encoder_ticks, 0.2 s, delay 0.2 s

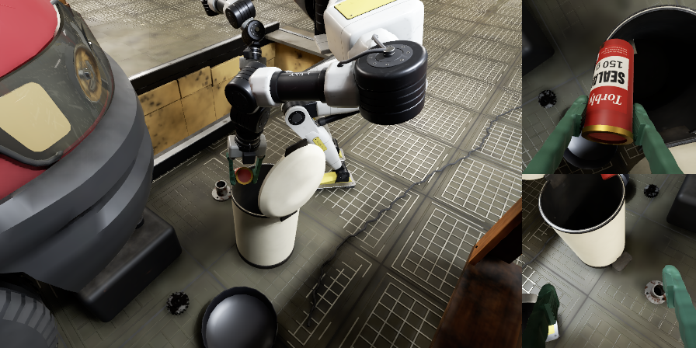R joints 119 6 -95 127 -59 -36 -70, 395 129 495, 4 60 -80, 100 -7 0, 124. L joints 128 94 -100 131 -66 -10 -138, 435 485 454, 11 -12 -99, -99 -14 -9, 47. Torso joints 20. Camera 414 1101 1083, -4 -71 -71, -100 5 0
3407,2118,970,3499,1373,1634,1248,124,3501,3116,916,3542,1301,1933,474,47,20

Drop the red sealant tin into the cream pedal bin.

3407,2117,969,3499,1373,1632,1248,124,3468,2976,768,3546,1323,1791,567,38,21
